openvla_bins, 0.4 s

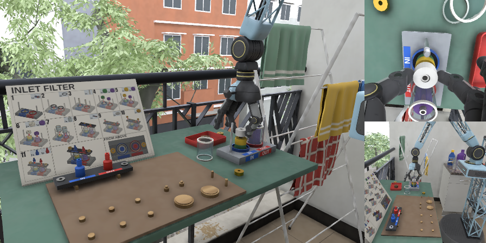R 213 27 964, -1 96 27, -61 -22 76, 35, tips 0 -30 176, 30 94 177, 0 28 178, -30 95 177. Base. Camera 386, 2 -96 -27

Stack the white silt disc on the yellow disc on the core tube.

128 134 130 128 128 128 34 128 123 129 128 128 128 128 135 131 128 128 128 128 128 128
